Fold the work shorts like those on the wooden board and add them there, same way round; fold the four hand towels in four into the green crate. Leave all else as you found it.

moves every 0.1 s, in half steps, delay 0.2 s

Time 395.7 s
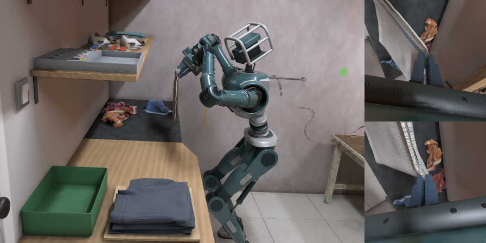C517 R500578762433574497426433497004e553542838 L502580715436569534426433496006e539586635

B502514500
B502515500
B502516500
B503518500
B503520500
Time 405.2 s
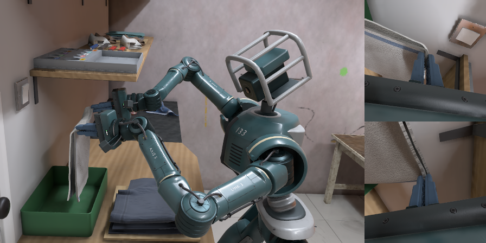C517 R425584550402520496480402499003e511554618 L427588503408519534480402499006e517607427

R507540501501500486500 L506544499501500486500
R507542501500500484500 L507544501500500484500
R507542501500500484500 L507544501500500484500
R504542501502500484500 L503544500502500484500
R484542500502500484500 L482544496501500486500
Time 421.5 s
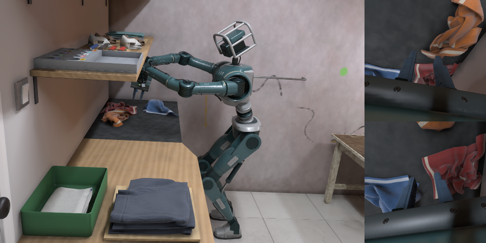C517 R437633826479598499402479497034e507577873 L438633779479595523402479497033e512600729

hold
B500499500
hold
hold
hold
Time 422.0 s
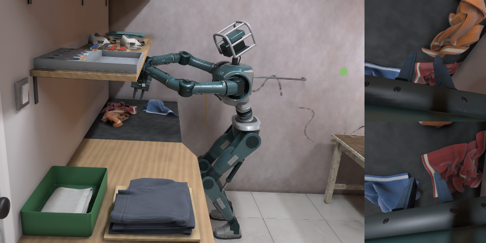C517 R437633828479598499402479497034e507577875 L438633781479595523402479497033e512600731

R500500500500498500500 L504500501500498500500
R502506507503486500500 L525504510502486497500
R507514513504474498500 L546510519505474491503
R508516516505468497500 L556512523506470489500
R508516516505468497503 L557512524506468489500
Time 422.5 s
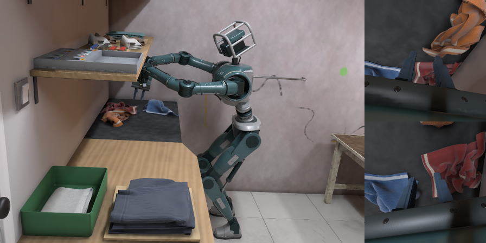C517 R437633829479598499403479492034e507577876 L440633782479595523402480493033e513601729

R506514515507468498500 L558512523507468488500
R506514515507468498500 L558510523507468488500
R508514516505468497500 L557512522506468489500
R508516516505468497500 L557512522506470489503
R508516516507468498500 L558512523507470488500e507512488
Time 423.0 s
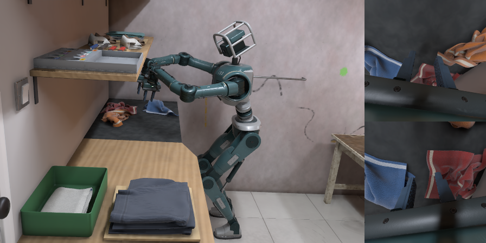C517 R439638833482598499409483462037e507580880 L456636788482596522407491463036e516606723

R508516516507468498500 L558512523507468488500e507508488
R506514518505468497500 L557512524506468489500
R506516515505468497500 L556512526506468489500
R511518509505470497500 L551516532505468491500
R518522504505470497500 L544520542505468491500
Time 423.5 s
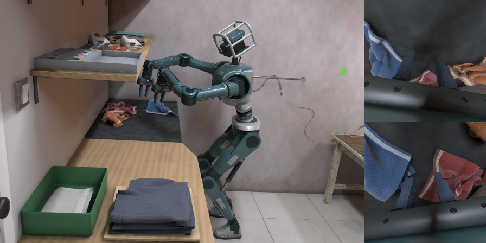C517 R441642838485599499425488435037e508582884 L472640794484596523422502437039e518610720

R519522502507470498500 L540522546503468490500
R516524502507470498500 L540522546502468491500
R516522502507470495500 L541522545502468491500
R517522501507470495500 L543522546502466491503
R517522501505472497500 L541522548502466491500
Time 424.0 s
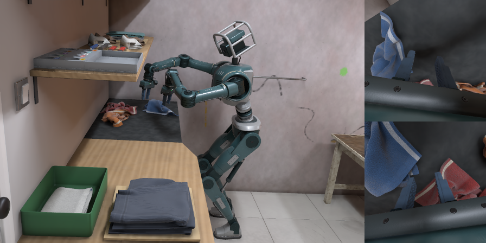C517 R445648839488599501446494416037e508584887 L484645805485597521445510417039e516614725

R518524504505470497500 L541522545502468491500
R518522504507470498500 L541522545502468491500
R517522501508470496500 L541520548502466491500
R517522501507470495500 L541520548502466491500
R517522501505472497500 L538520542502470491500
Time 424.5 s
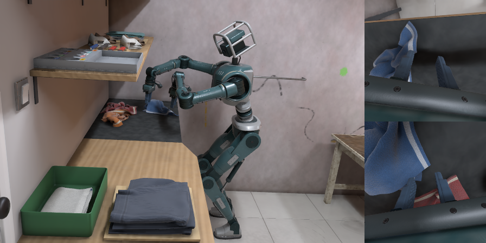C517 R449654840491600504472501404037e508586888 L495651817487597518475514404042e514619736

R509514502504484498500 L523512526501482496500
L508504509501494498500e498498506
Re501494498
hold
L500500500
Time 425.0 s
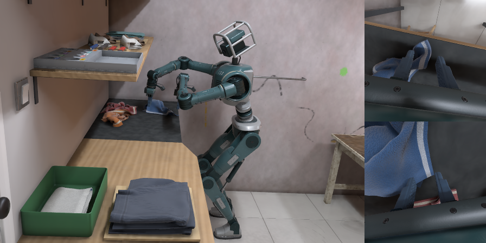C517 R452658840493599507491506401037e508588889 L503655826489598516496516401042e514622744

hold
hold
R500508500503498500500 L497510500500486497500
R497518500506498499503 L495520503498474493497
R496524499508500499500 L493522505499470492500
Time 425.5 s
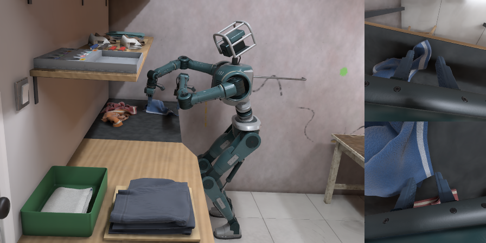C517 R452658840493599507491506401037e508587888 L503655826489598517498517401042e514622744

R496522502508502499500 L495520503499470492500
R497520500506500499500 L495522503499468492500
R497520500506500499500 L495522503498468493497
R497522500508500499500 L493522505498470493500
R497522500508500499500 L495522503499472492500
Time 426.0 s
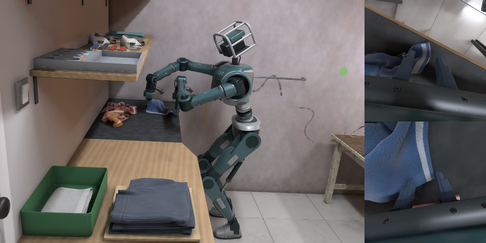C517 R451664840494599513491513401040e506590884 L502661827493599513528514405036e515626747

R497518500 L498522503499482494500
R498516499 L500522503
R500514500 L500522500
R500514500 L500522497
R500514500 L500522500
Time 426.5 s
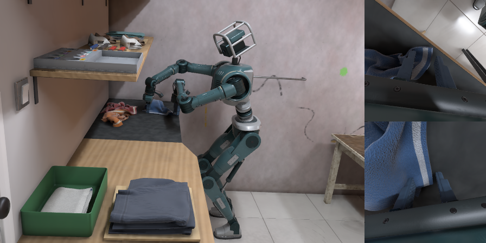C517 R451669840494598518491517402040e505593880 L501667828495599510544511411036e516629750

R500512500500500500495 L500522500502500501496
R500510500 L499514502
R500510500500500500491 L498504503502500501494
L498504506504500501500
R501508506501500498490 L497502508506500502492
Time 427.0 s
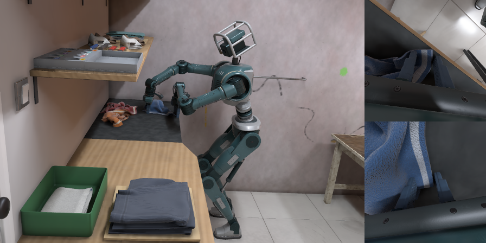C517 R451671839494598518491517402031e505594880 L501672827494599511544512411027e517632749

R501508506501500498490 L495502509
R499506504500500500494 L497502508502500501494
L495502509
R499506502500500500493 L495500506500500500494
R499506502500500500494 L495500506500500500494
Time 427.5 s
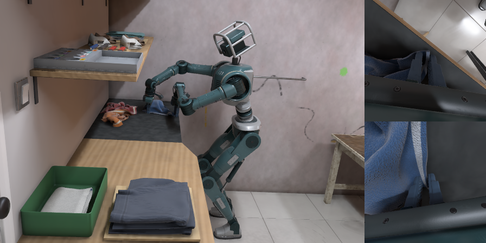C517 R451671840494598518491517402013e505594880 L500672829493599514543515411013e517632749

L496500505
L496500505
hold
hold
hold
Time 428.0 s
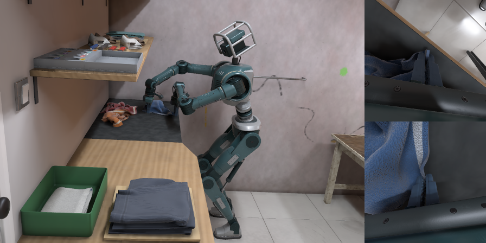C517 R451671840494598518491518402005e505594880 L499671831493599514543515411005e517632750

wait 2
R500490500496502502500 L500488500500510497500
R503476500493504502500 L502472501497518495500
R503466500490504503500 L502466501494520495500
R503462500490506503500 L503466500494522495500
R504464501492508504500 L507466495495524496500
R506466502495510503500 L506466492496524499500e488472499
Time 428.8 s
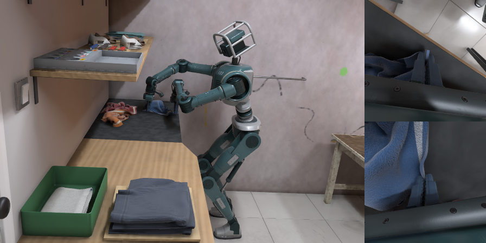C517 R451667840493599514489513401005e506592883 L499667831497599512534512407005e516629752

R508466503496512502500 L507466491494524501500e488468499
R509466502494512501500 L509466489494524501500e488462496
R509466502493512502500 L509466489496524502500e488458493
R509466502493512502500 L507468488496524502500e489460491
R508466499494512501500 L510466485496526502500e490458490
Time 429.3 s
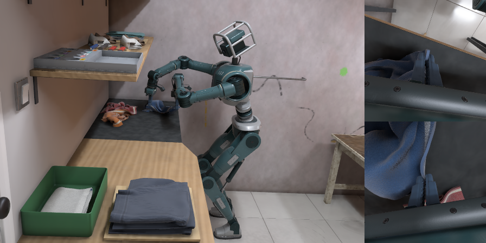C517 R453657840492599509479507402005e508587889 L501657829500600507512507401004e513620752

R510466497494510501500 L510466480496528502500e491452485
R510466497495510503500 L510466477496528502500e494458482
R512466497495510503500 L512466479496528502500e495458483
R511466496494510501500 L512466479496528502500e496454482
R510466497494510501500 L510466477495528503500e498456483
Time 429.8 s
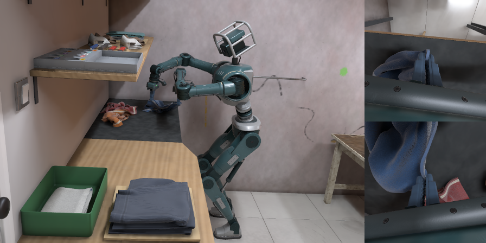C517 R456648840490599504469501405005e510582893 L504648824499600504487503401004e510609748

R510466497493510502500e510476510 L510466477495528503500e500458484
R510470497496510502500e510478510 L510468480496526502500e502456484
R507480498497506500500 L507480488497516500500e501470488
hold
hold
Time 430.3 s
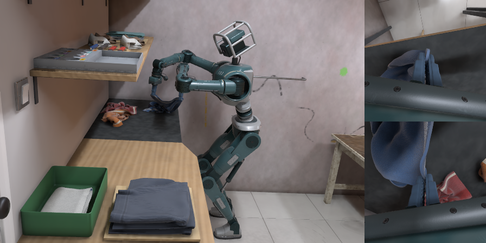C517 R458639839488599500460495408005e513577897 L507639818497600500462499408004e510597744

L500500500500500500500
R500500500
hold
R500500500 L498498499
R509482495499508502500 L502482481500508503500
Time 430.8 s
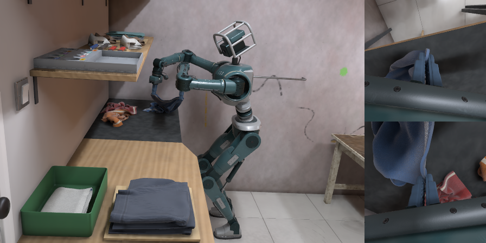C517 R459638839488599499460495409005e513577897 L507638817497600500459498409004e510595743

R521460489496518505500 L506460459498518506500e510454462
R528448487496522505500 L511448447498522506500e515442448
R528448487496522505500 L511448447498522506500e517458450
R527450488496522505500 L509450449498522506500e521456450
R527450488496524505500 L509450449498524506500e527450450
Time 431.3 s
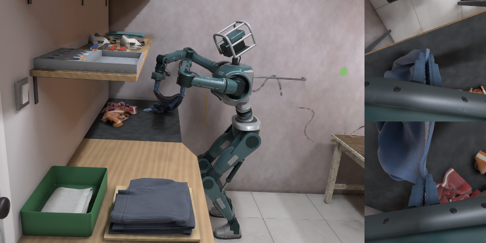C517 R463629837485599499449491415005e515573898 L509629809493600500448496415004e512588736

R528448487496524505500 L511448447495524506500
R530448485498522503500 L509448446495522506500e528466451
R533446490496522502500 L507444452496522505500e533456457
R537442496495524503500 L504440460495524506500e537448463
R538438500493526505495 L502438466495526506500e539448470
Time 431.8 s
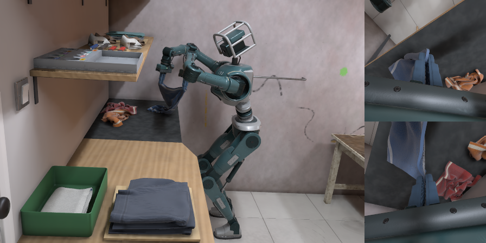C517 R471615833481598499432486428005e519564899 L511615794486599499431490428004e518577722

R541436496492526504500 L500438464495526506500e539452472
R542438498493526502500 L500438464493526505500e541456474
R540438498495526503500 L500438464492526507500e541460476
R540438498495526503500 L500438464494526508500e543464475
R540438498495526503500 L499438466495524506500e543466478
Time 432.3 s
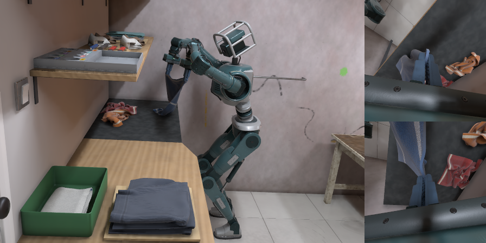C517 R482598832477597498417479448003e526556901 L512598784480598499417482448004e529564713

R537438501495524503500 L494438475493524505500e537464488
R532438505493522502500 L489436489493522505500e528464504
R527438508493522502500 L484438495493522505500e527460511
R525438507493522502500 L482438496492522504500e530458513
R526438505493522502500 L482438494493522505500e526462515
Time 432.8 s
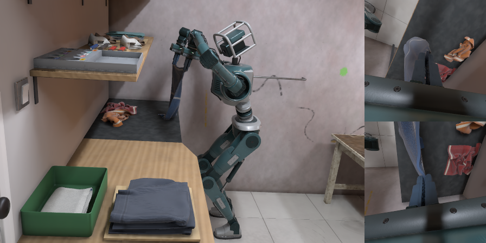C517 R492581833473596498409474469003e534547901 L510581778474597499408475469004e539554709

R528438507495522503500 L484438495493522505500e526464515
R528438507495524503500 L484438495493522505500e524468518
R528440507493522502500 L484438495493520505500e524468521
R518460504496514502500 L488460496495514503500e518478516
R506484502499506502500 L496484499e508490506
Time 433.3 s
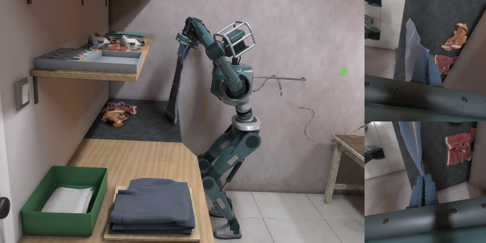C517 R500564835470595499405470491003e541540900 L505564777470595498405470491004e547544714

hold
hold
hold
hold
hold
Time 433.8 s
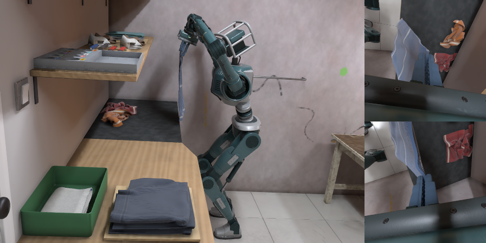C517 R502561835469595499405469495003e543538900 L504560777469595498405469495004e549541716

hold
hold
hold
hold
hold
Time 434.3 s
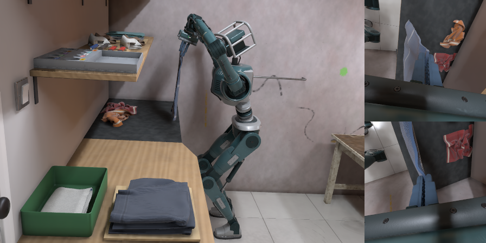C517 R502561835469595499405469495003e543539900 L504560777469595498405469495004e549541716

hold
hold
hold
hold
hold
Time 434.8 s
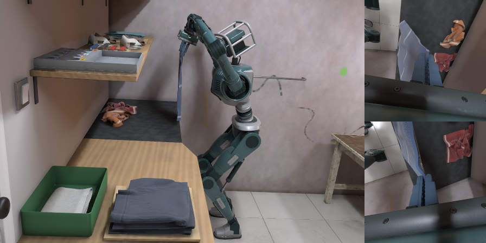C517 R502561835469595499405469495003e543539900 L504560776469595498405469495004e549541716

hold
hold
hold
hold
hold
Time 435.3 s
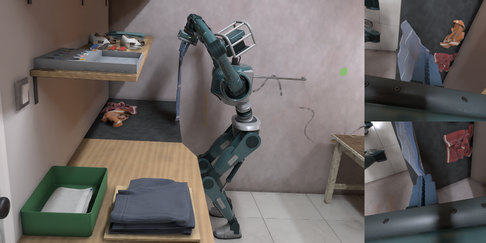C517 R502561835469595499405469495003e543539900 L504560776469595498405469495004e549541716

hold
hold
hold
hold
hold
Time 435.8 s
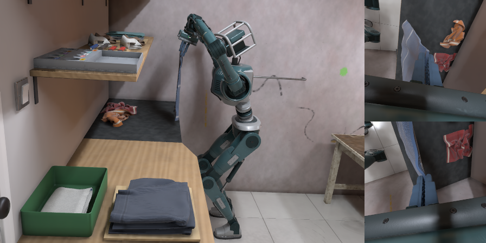C517 R502561835469595499405469495003e543539900 L504560776469595498405469495004e549541716

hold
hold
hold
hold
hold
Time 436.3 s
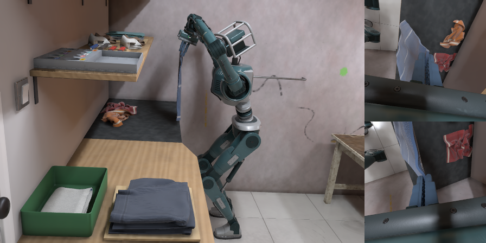C517 R502561835469595499405469495003e543539900 L504560777469595498405469495004e549541716

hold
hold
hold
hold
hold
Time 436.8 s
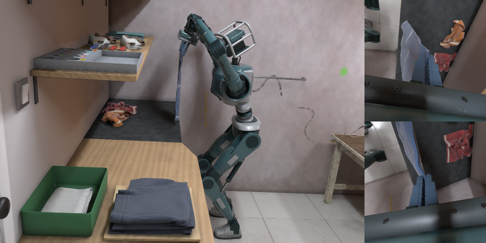C517 R502561835469595499405469495003e543539900 L504560777469595498405469495004e549541716

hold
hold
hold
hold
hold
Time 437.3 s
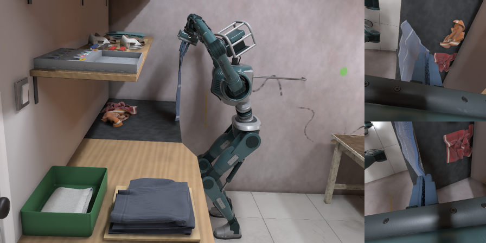C517 R502561835469595499405469495003e543539900 L504560776469595498405469495004e549541716

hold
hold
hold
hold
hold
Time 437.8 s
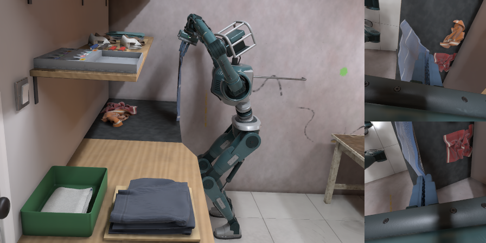C517 R502561835469595499405469495003e543539900 L504560776469595498405469495004e549541716

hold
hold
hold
B499502500
B496507500
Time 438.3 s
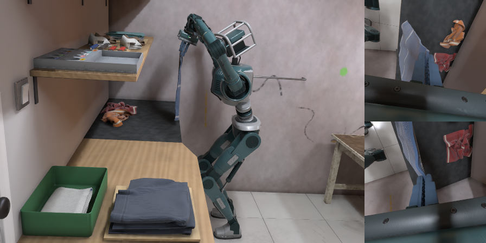C517 R502561835469595499405469495003e543539900 L504560776469595498405469495004e549541716

B492514500
B488521500
B485526501
B483530501
B482533500
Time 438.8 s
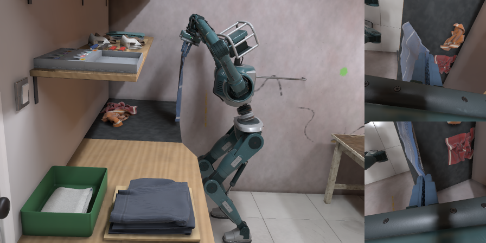C517 R506561828469595498405469495003e547539894 L509560770469595498405469495004e552541710

B482534500
B482533501
B483530501
B485526500
B488521500
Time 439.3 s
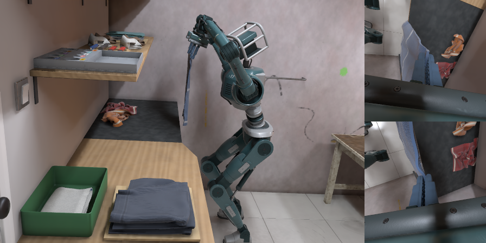C517 R516561810469595499405469495003e557539877 L520560752469595498405469495004e563541693

B492515500
B495509500
hold
hold
R499500502 L499500502
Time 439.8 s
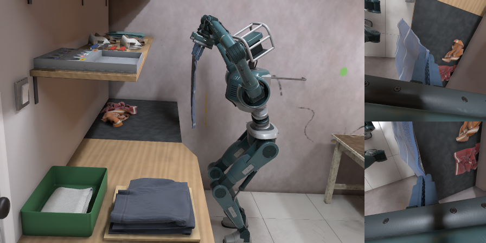C517 R522561802469595499405469495003e563539867 L525560743469595498405469495004e569541683

hold
hold
hold
hold
hold
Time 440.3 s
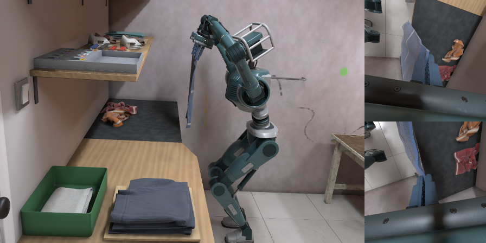C517 R522561802469595498405469495003e563539867 L525560744469595498405469495004e569541683

hold
hold
hold
hold
hold
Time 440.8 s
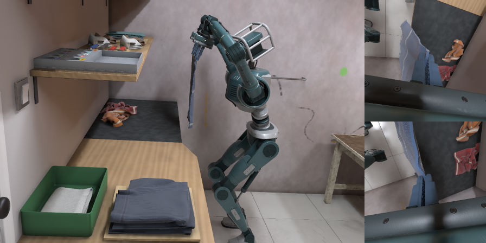C517 R522561802469595498405469495003e563539867 L525560744469595498405469495004e569541683

hold
hold
hold
hold
hold
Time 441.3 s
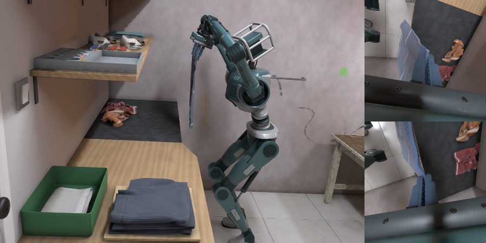C517 R522561802469595498405469495003e563539867 L525560744469595498405469495004e569541683

hold
hold
hold
R504528501499500504500 L503536500499500504500
R509556502499500507500 L506572499499500507500
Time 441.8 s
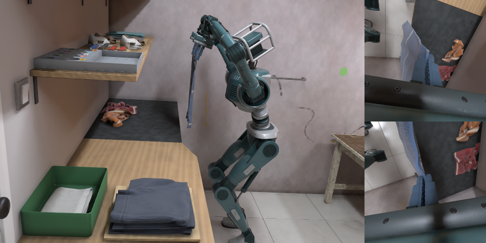C517 R522561802469595498405469495003e563539867 L525560744469595498405469495004e569541683

R510566503498502509500 L507586498501502508500
R506562502498502509500 L501580498501502508500e502524468
R474550500499500507500 L474562497499500507500e494518485
R438538498499500507500 L442542496499500507500e481518498
R421536497499500507500 L425536495499500507500e472518503
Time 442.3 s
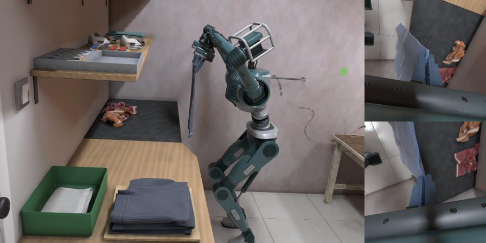C517 R523575802462593498408462495003e563542873 L525579743462593498407462496004e569547676

R422534495499500507500 L425534495499500507500e472518506
R428524495499500507500 L431526497499500507500e475516509
R430518496 L434518497e476514511
R431514497501500506500 L435514495499500504500e476512511
R432516495499500507500 L435514495501500506500e477512513
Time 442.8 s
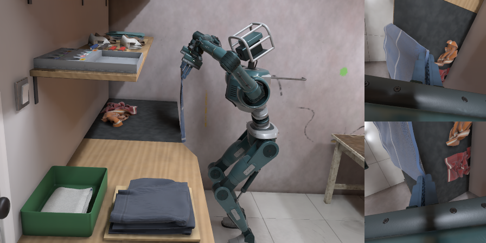C517 R503583801458591498410457495003e556547871 L506588742457590498410457495004e563552677

R432516495499500507500 L435514495499500507500e477512513
R432516495498500506500 L435516495e476512514
R432524495499500504500 L435524495501500506500e476516514
R433534498501500506500 L436532498501500506500e476520514
R432536495499500507500 L437536496499500507500e473520515
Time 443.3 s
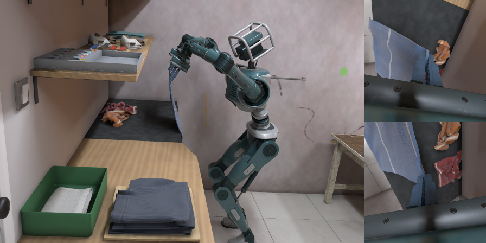C517 R484588800454589497412454496003e549550866 L488592741454589498412454495004e556555681

R432536495 L437536496e472522516
R432536495499500504500 L437534496499500504500e474522517
R432540495499500507500 L435536495501500506500e474524520
R434544497499500507500 L437542496499500507500
R434550497499500507500 L438548498
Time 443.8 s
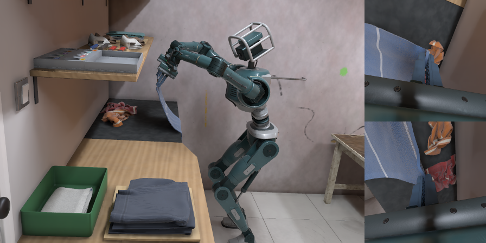C517 R465598799450587497413450496003e541557859 L470602741450587497414450496004e549561685

R434552497 L437550496501500506500
R435556495499500504500 L438552495499500507500
R440556496499500507500 L442552496
R441556497499500507500 L446554498501500506500
R443556498499500507500 L446554498501500506500e479532527
